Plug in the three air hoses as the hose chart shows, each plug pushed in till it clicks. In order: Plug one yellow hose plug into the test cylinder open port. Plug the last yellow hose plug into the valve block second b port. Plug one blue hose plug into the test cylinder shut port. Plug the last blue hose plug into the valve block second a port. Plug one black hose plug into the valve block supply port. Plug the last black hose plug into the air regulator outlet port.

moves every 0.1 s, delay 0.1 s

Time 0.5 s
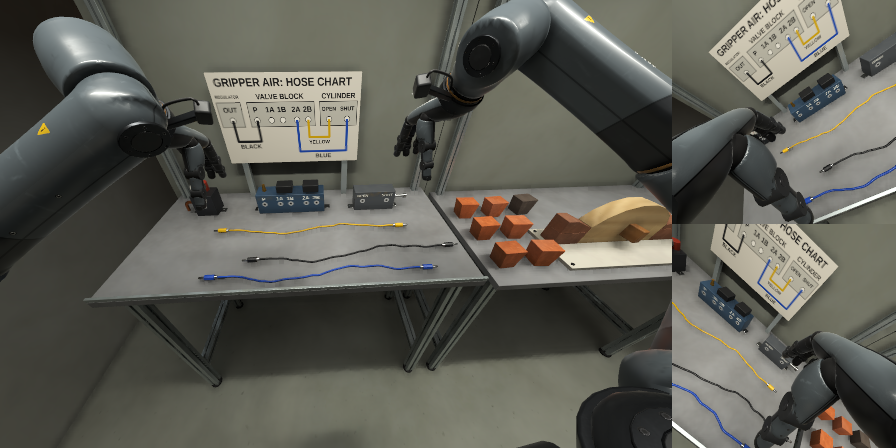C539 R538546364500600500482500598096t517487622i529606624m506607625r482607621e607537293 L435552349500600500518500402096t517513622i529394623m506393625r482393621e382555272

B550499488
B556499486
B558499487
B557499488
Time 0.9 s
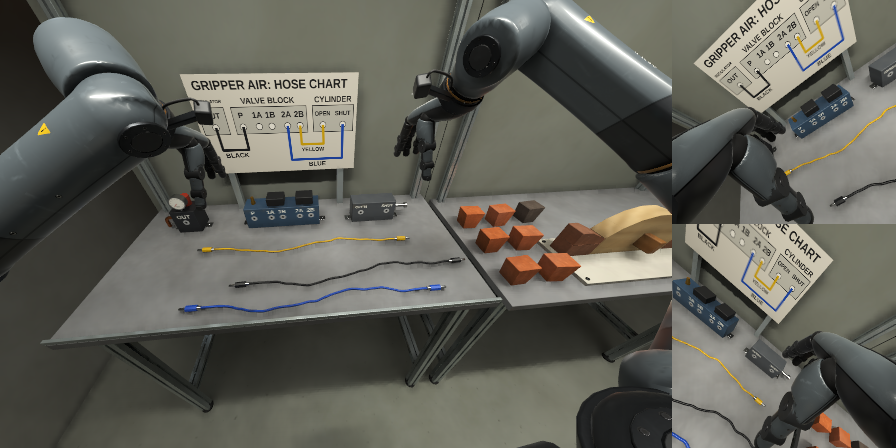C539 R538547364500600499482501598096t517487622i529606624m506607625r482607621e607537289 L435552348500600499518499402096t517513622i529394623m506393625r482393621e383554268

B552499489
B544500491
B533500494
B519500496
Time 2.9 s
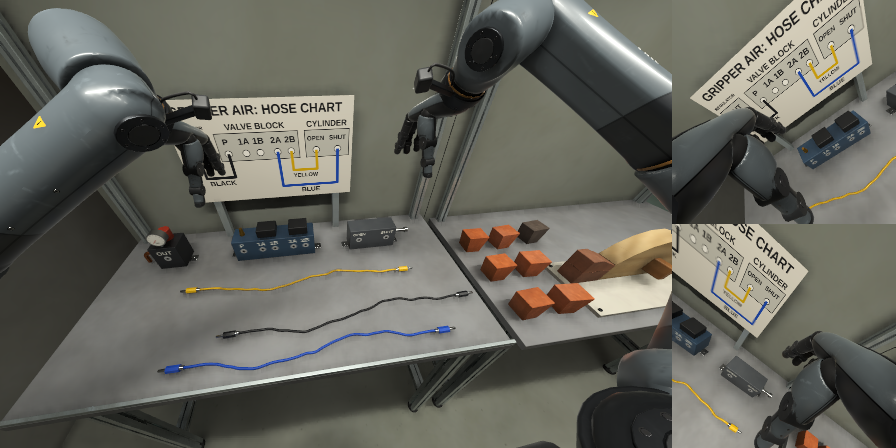C539 R538545364500600499482501598096t517487622i529606623m506607625r482607621e606538293 L435550348500600500517500402096t517513622i529394623m506393625r482393621e383555273

R500481501e500480500 L500481500e499480499
R500480500e500480500 L500480500e500480500
R500480499e500480500 L500480500e500481500
R500480499e500480500 L500480499e500480500
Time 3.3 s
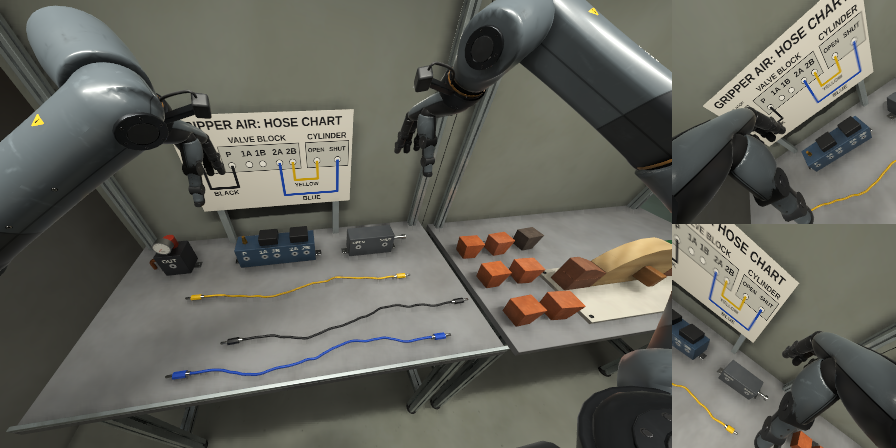C539 R538545364500600499482501598096t517487622i529606623m506607625r482607621e606536293 L435550348500600499518499402096t517513622i529394623m506393625r482393621e383553273

R500481500e500480499 L500481500e500480499
R500485500e501483499 L500485500e499484499
R500492500e502488498 L500492500e499490498
L500498500
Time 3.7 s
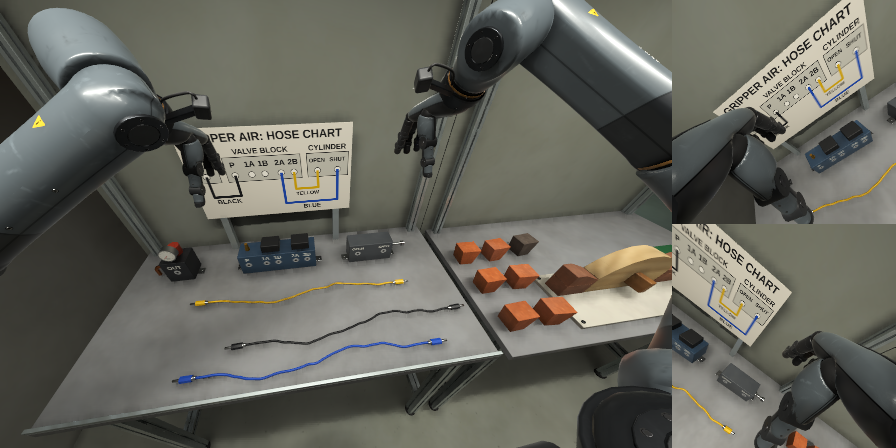C539 R538545364500600499482501598096t517487622i529606623m506607625r482607621e606537292 L435551348500600500518500402096t517513622i529394623m506393625r482393621e383554273

hold
R500500500
hold
hold
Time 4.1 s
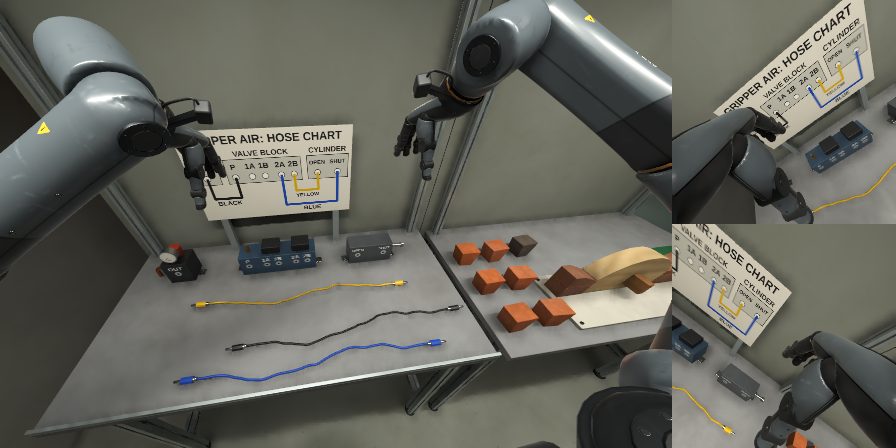C539 R538546364500600499482501598096t517487622i529606623m506607625r482607621e607536292 L435552348500600499518499402096t517513622i529394623m506393625r482393621e382554272

Lm500503500
Lm500519498r501513502
Lm500547484r504545493
Li500501500m500557461r505561469
Lm500542455r503550451
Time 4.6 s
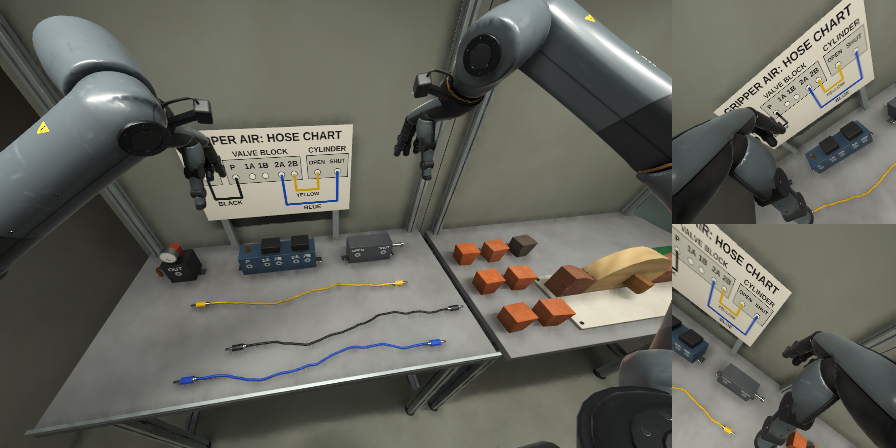C539 R538546364500600499482501598096t517487622i529606623m506607625r482607621e607536292 L435552348500600499518500402092t517513622i529394623m506415622r484410622e382554272

Lm500517466r501524454
hold
hold
Lr500500497
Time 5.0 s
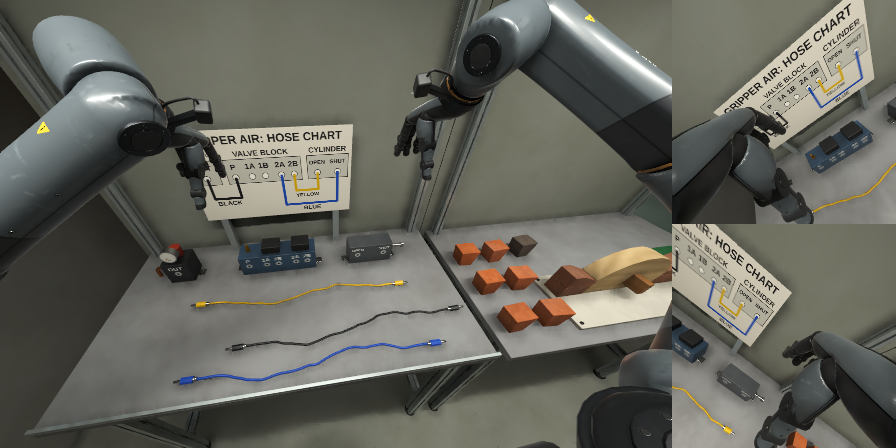C539 R538546364500600499482501598096t517487622i529606623m506607625r482607621e607536292 L435552348500600499518500402071t517513622i529395624m506456576r487460570e382554272

L499501501
L498504504501500500500
L496509509502499500500e502512501
L493514515504499500500e505520503
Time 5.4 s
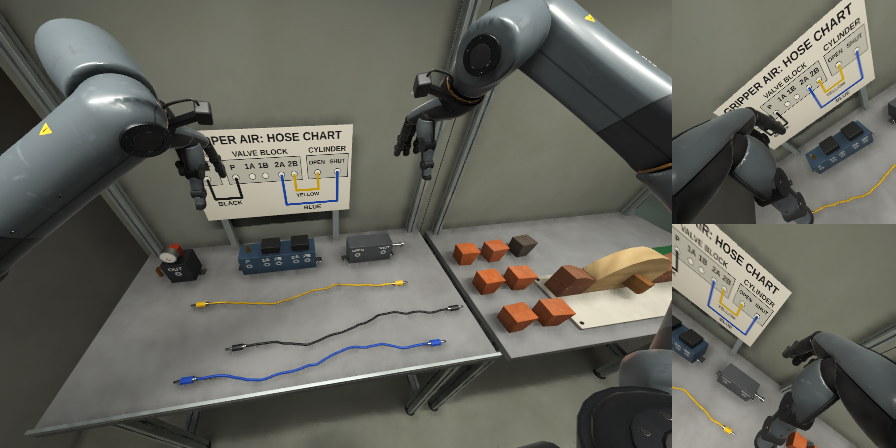C539 R538546364500600499482501598096t517487622i529606623m506607625r482607621e607536292 L435553349500600500518500402071t517513622i529395624m506456575r487460567e382555272

L489521520505499501500e506526502
L484528522506498502500e507533499
L481534523506497503500e509538497
L477540522506495505500e511543493
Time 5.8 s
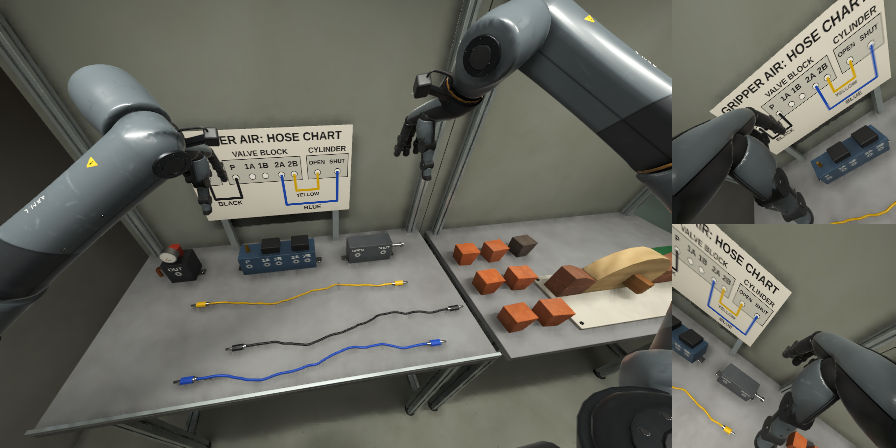C539 R538546364500600499482501598096t517487622i529606623m506607625r482607621e607536292 L431560356499600505519505402071t517513622i529395624m506456575r487460567e385566272

L473547519506494507500e515548489
L470553513506494509500e517551483
L468557506504493511500e519551478
L466560498502493513500e522549474
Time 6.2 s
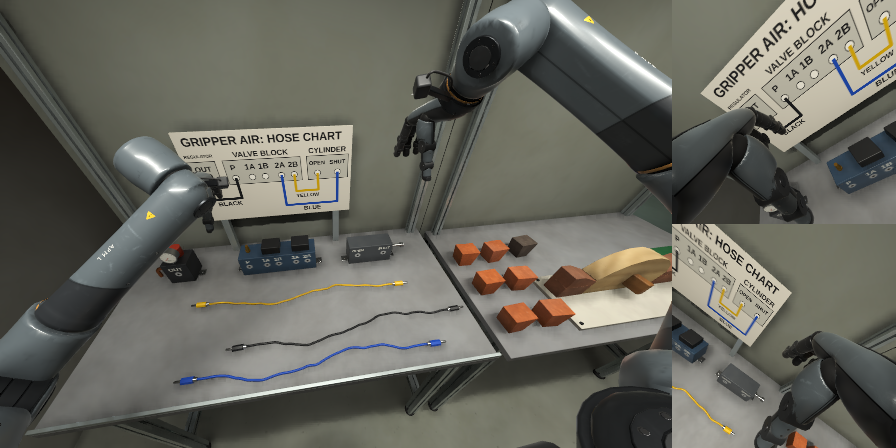C539 R538547364500600499482501598096t517487622i529606623m506607625r482607621e607537292 L419582366489598514526517405071t517513622i529395623m506456575r487460567e391586268

L467561491501493515500e524545470
L469560484499493516500e525541467
L472555478496494516500e525535467
L477550474495495516500e525530468
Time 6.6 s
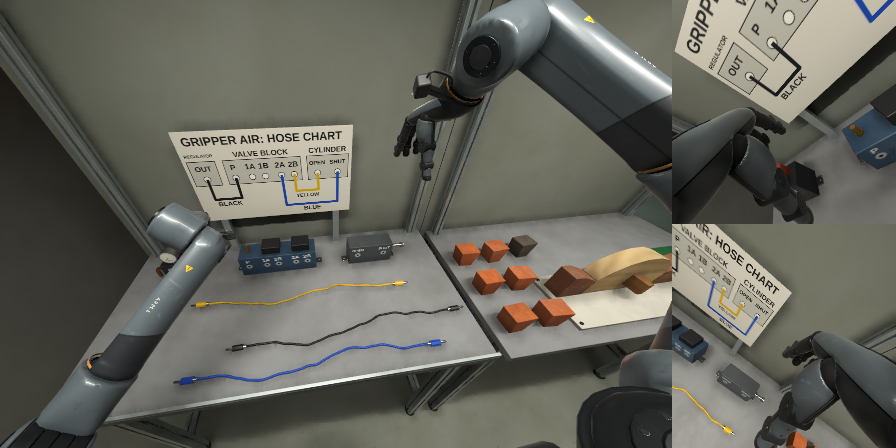C539 R538547364500600499482501598096t517487622i529606623m506607625r482607621e607537292 L404608363468594513531523408071t517513622i529395623m506456575r487460567e401606255

L482544473494496515500e524524470
L486537474494497514500e521519474
L489529477494498511500e517514478
L493521483495499508500e513509484
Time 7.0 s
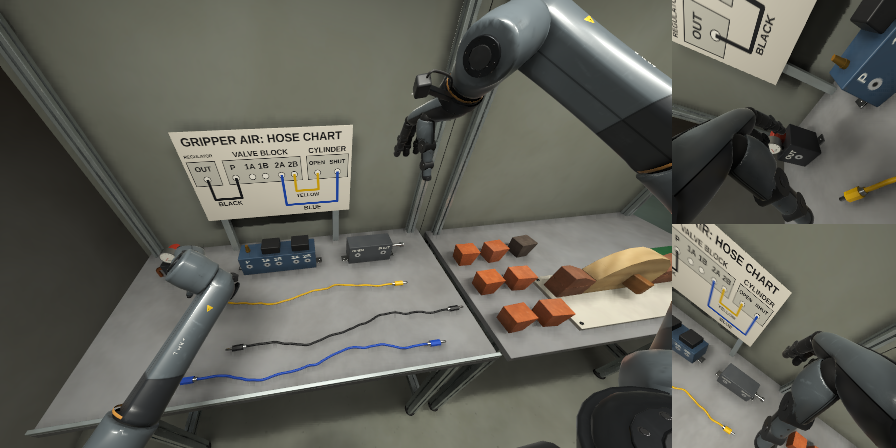C539 R538547364500600499482501598096t517487622i529606623m506607625r482607621e607536292 L395627351447585502532522408071t517513622i529395623m506456575r487460567e411617242

L496513489497499505500e509505491
L498506495498499503500e504502496
hold
L500499500500500500500
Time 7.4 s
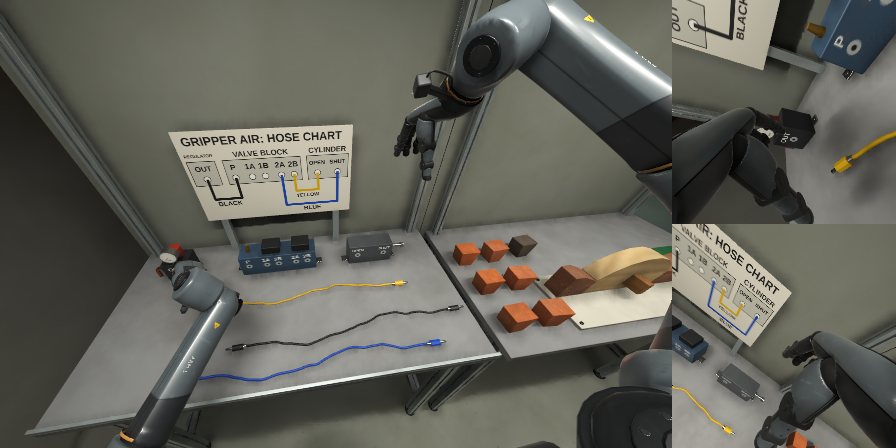C539 R538546364500600499482501598096t517487622i529606623m506607625r482607621e607536292 L392633346441580498531520407071t517513622i529395623m506456575r487460567e415620237

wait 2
Rm500498500
Rm500481499r501490501
Rm500456486r504458495
Ri500499500m500444464r505437468
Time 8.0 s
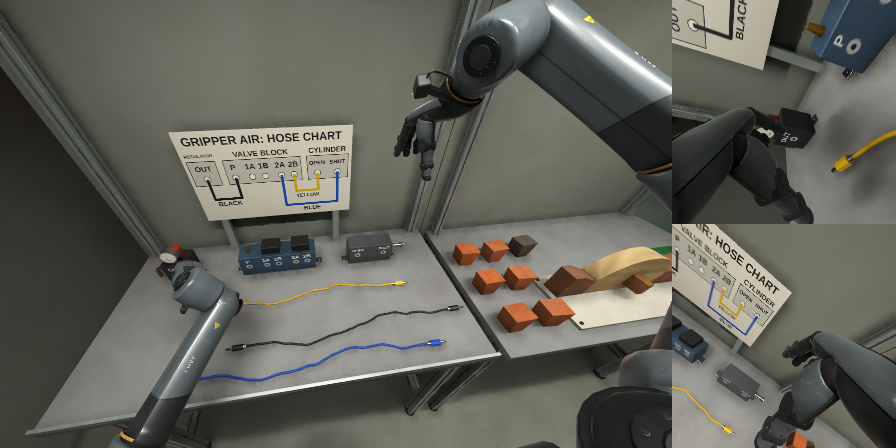C539 R538547364500600499482501598096t517487622i529606623m506602625r482605621e607537292 L392633345440580497531520407071t517513622i529395623m506456575r487460567e415620237

Rm500457457r504447448
Rm500480468r501475453 L500500500
hold
Rm500498493r500500492
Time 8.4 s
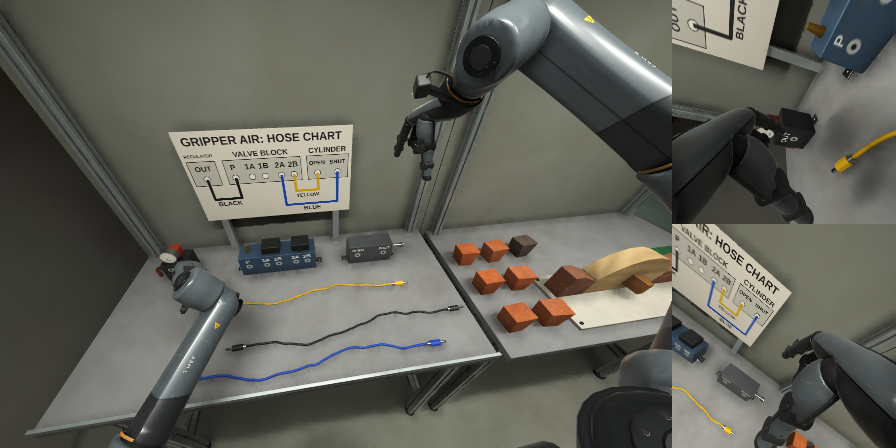C539 R538547364500600499482501598071t517487622i529605624m506545583r487540575e607536292 L392633345440580497531520407071t517513622i529395623m506456575r487460567e415620237

Rm500500495r500500497
R499500500
R497501501500500502500
R492504502500501505500
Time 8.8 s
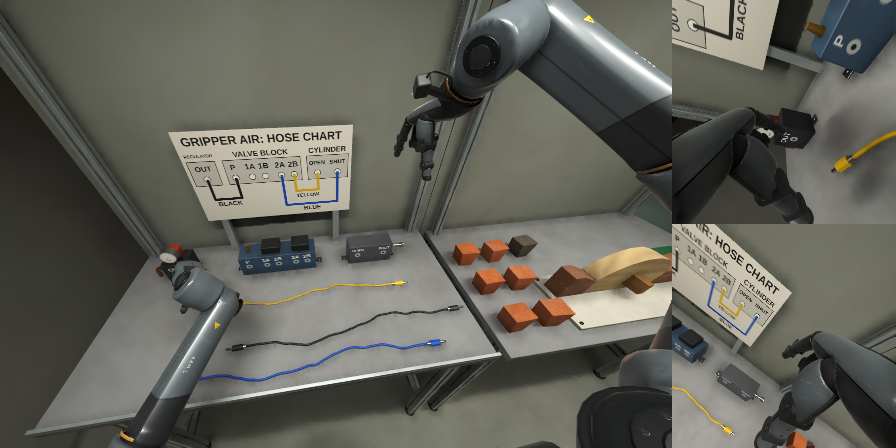C539 R538547364500600499482501598071t517487622i529605624m506544575r487540567e607537292 L392633346440580497531520407071t517513622i529395623m506456575r487460567e415620237

R486506503499502509500
R481508503498503513500
R476510504497504516500
R471512504496505519500e499511504
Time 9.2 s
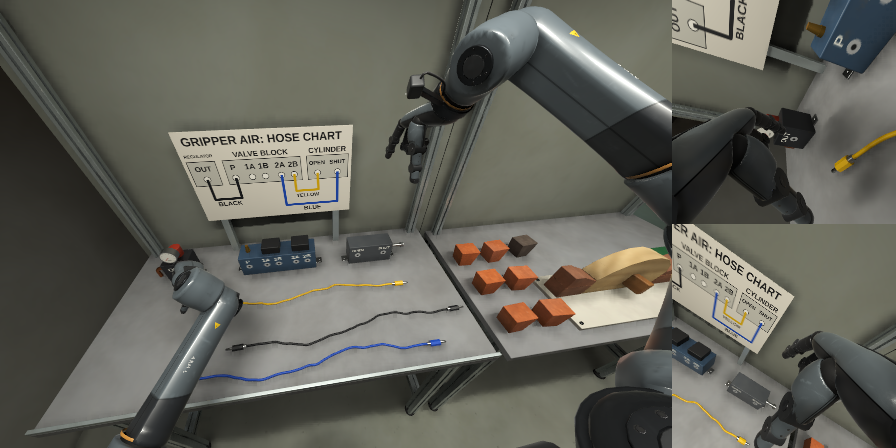C539 R532549365487599498485500599071t517487622i529605624m506544575r487540567e606539293 L392633346440580497531520407071t517513622i529395623m506456575r487460567e415620237

R467512504495507523500e499511503
R463511503493508528500e499515503
R462509503490509531500e499517503
R462506503487511534500e499519503
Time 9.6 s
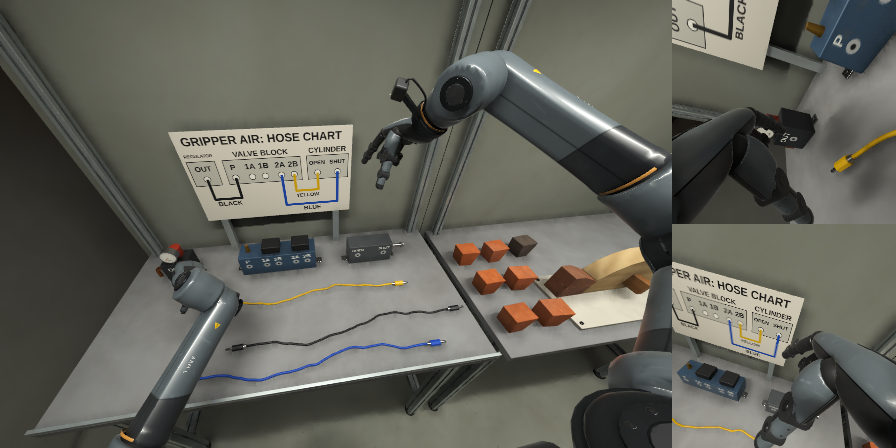C539 R516553366454589493494505600071t517487622i529605624m506544575r487540567e606544295 L392633345440580497531520407071t517513622i529395623m506456575r487460567e415620237

R463504504484513538500e498522503
R465501504480514541500e497526502
R470499506476515544500e498529500 Le500499500
R477497509472517546500e498529498
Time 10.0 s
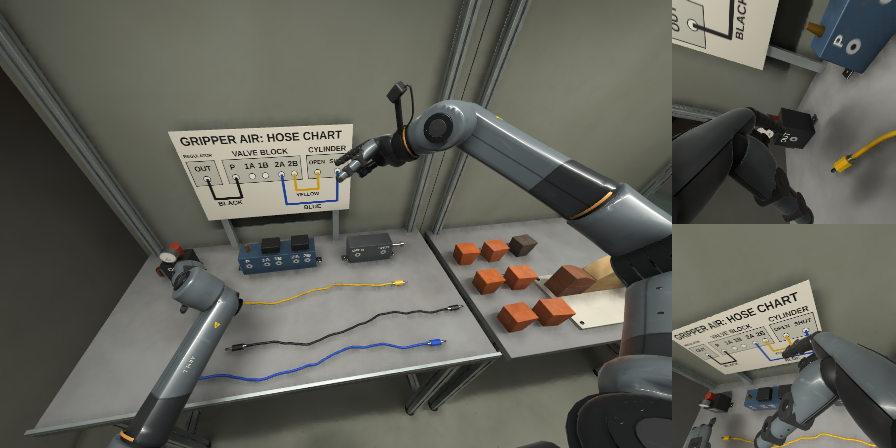C539 R498554368413549488504530595071t517487622i529605624m506544575r487540567e604554297 L392634345440580497531520407071t517513622i529395623m506456575r487460567e415620237

R486497512468518548500e498531496
R494495516467518550500e498530494
R502496518467517551500e495533494
R507495518470515551500e494531494
